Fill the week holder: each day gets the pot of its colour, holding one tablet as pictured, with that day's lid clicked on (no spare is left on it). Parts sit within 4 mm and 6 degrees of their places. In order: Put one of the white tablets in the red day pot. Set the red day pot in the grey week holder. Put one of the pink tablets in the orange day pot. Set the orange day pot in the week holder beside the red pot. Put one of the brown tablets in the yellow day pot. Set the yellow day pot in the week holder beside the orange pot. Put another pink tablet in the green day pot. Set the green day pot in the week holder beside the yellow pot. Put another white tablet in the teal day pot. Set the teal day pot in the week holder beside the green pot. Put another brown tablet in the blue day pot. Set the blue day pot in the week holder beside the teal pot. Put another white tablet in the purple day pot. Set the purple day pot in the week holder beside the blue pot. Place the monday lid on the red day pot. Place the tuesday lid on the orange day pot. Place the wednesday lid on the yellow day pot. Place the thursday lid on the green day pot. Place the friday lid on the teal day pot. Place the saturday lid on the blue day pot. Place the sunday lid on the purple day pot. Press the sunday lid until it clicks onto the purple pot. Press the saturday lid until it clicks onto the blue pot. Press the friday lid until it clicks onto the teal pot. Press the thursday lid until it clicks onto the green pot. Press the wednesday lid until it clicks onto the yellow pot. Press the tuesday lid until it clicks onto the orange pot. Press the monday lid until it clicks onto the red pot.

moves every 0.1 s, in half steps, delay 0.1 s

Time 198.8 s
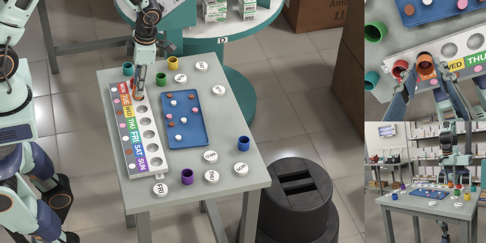C545 R464818606484599499515501401033e425679590

hold
hold
R500502498
hold
R500502498
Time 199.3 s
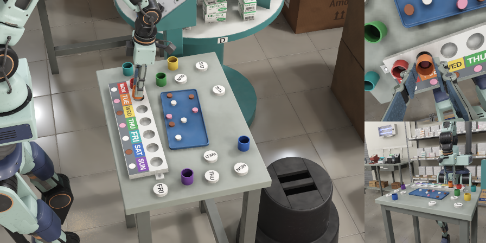C545 R464818606484599498515501401033e425679590

hold
hold
R500504502
R502508502498500500500
R504508501
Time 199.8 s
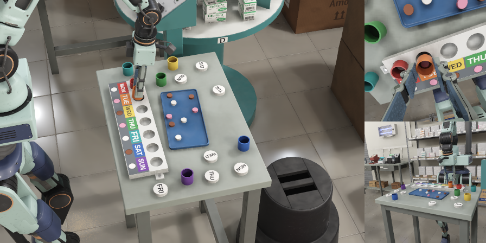C545 R464819606484599498515501401033e425679590

R504506501
hold
R502504500500500498500
R500506500502500489500
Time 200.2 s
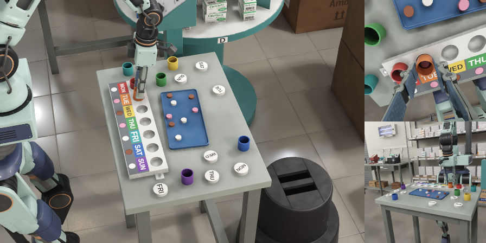C545 R465820606484599497515500401033e426680591

R494508499503500483500
R492508500504500479500
R494510499502500481500
R496508499501500487500
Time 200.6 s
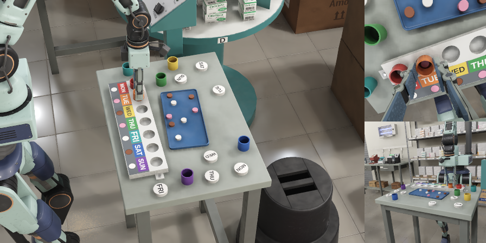C545 R464822606496600499515500401033e422678591

hold
hold
hold
R500500500500500500510
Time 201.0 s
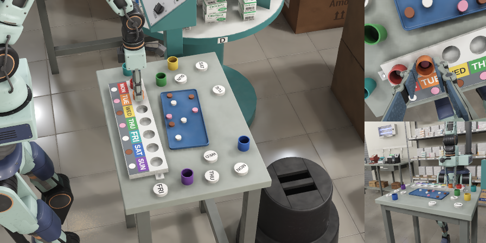C545 R463822606500600500515500401033e421677591

R500500500500500500508
hold
hold
hold
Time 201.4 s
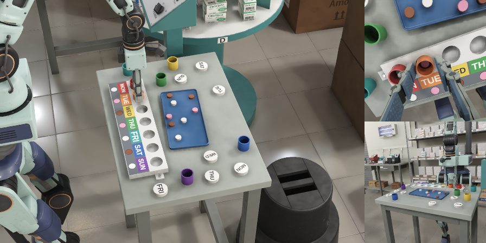C545 R463822606500600500515500401042e421677591

hold
hold
hold
R500502502
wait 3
R500482500
